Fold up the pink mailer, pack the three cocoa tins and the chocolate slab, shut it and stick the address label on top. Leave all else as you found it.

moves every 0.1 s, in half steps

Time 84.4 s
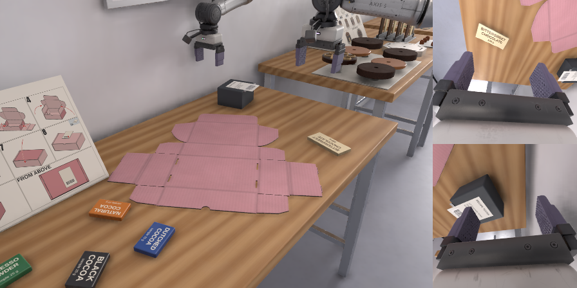C529 R491595585500600500425500566094e547526639 L568570484500600500425500566094e648528467

R500500500500500500460 L500500500500500500460
R526504498500504500460 L526512500500504500460
R567510493500510500460 L568530502500510500460
R599518492500514500460 L600542502500514500500
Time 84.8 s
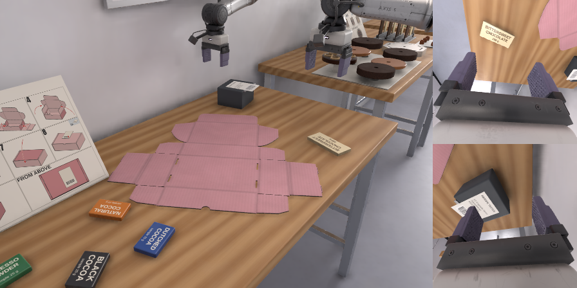C529 R497595584500600500427500569083e551527642 L574573484500600500427500569086e654529465

R605518493500516500460 L606546501500516500460
R599514492500516500460 L600544500500516500460
R599516490500514500460 L602544502500514498460
R601518490500514498460 L604546503500514498460
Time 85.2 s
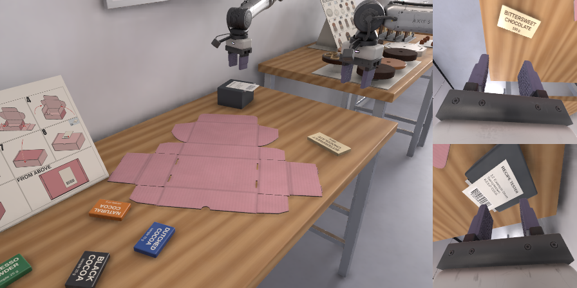C529 R522599582500600500437500577042e565531647 L599583485500600500437500577045e675532462

R601516492500516498460 L602546500500516500460
R599516492500516500462 L600544500500516500460e591486487
R599516490500514500500 L602544502500514500500e587482489
R599516490500514500500 L602544502500514500500
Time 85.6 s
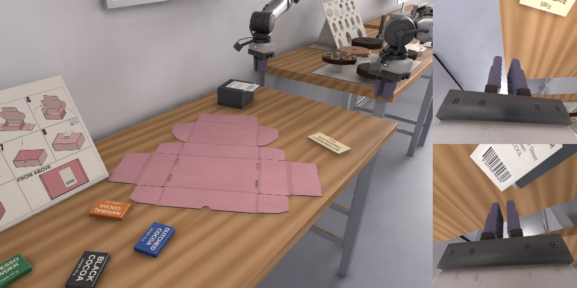C529 R543603581500600500446500584006e580534649 L621593485500600500446500584009e695530460

R601516490500514500500 L602544500500516500500
R601516490500516500500 L602544500500516500500
R599516490500516500500 L602544500500514500500
R599516492500514500500 L602542502500514498500
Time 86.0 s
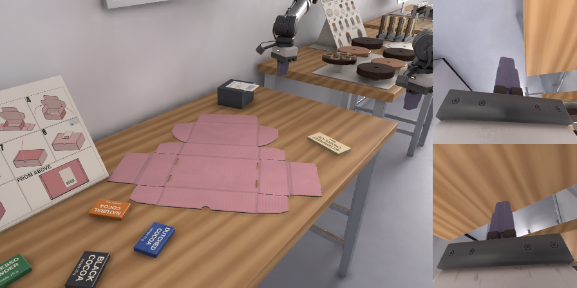C529 R565606579500600500456500590000e597535649 L643603485500600500456500590000e712525460

R599516492500514500500 L600542502500514500500
R575510494500512500500 L574532502502512500500
R534504497 L534514501
hold
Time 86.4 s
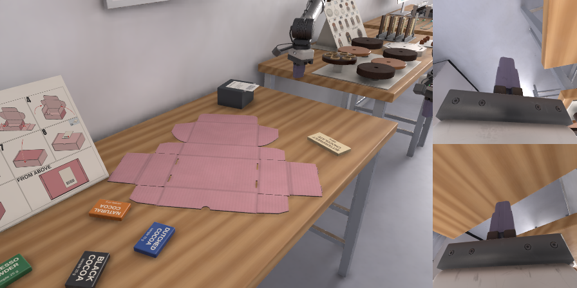C529 R578608578500600500462499593000e610534648 L656608486500600500462500593000e722521461

L496500500
hold
B500500499
L498500500 B502500495
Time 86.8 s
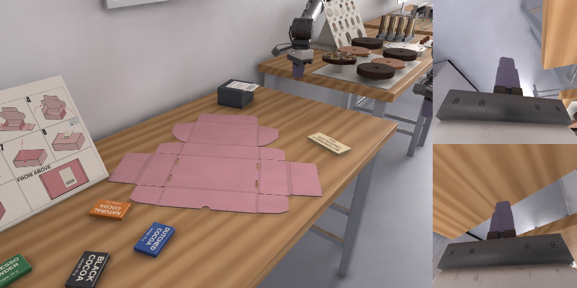C529 R577608578500600500462499593000e610535648 L656608486500600500462500593000e722521461

B504500489
B507500484
B509500479
B511500473
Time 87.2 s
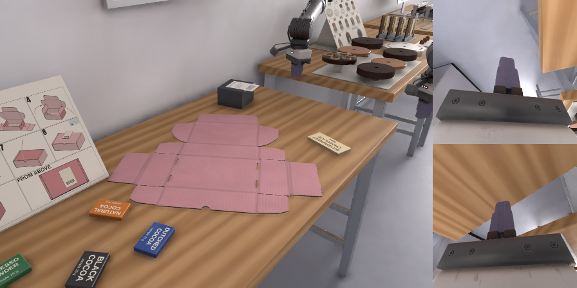C529 R576608579500600500467500594000e612535647 L649608483500600500467500594000e716521456

B513501468
B516502463
B519502458
B522502454
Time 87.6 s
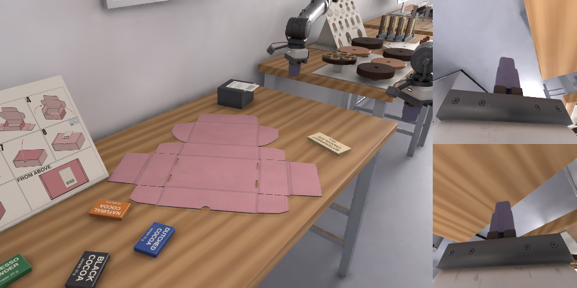C529 R574608581500600500478500598000e617535645 L635608477500600500478500598000e699521443

B525504449
B528506445
B531507441
B534509437
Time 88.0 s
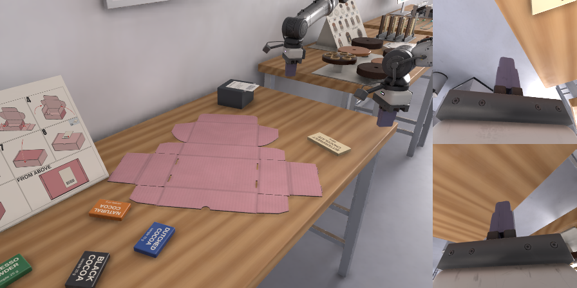C529 R570608583500600500495500600000e623535639 L613608469500600500495500600000e672521426

B537512433
B540516430
B542519427
B544522424
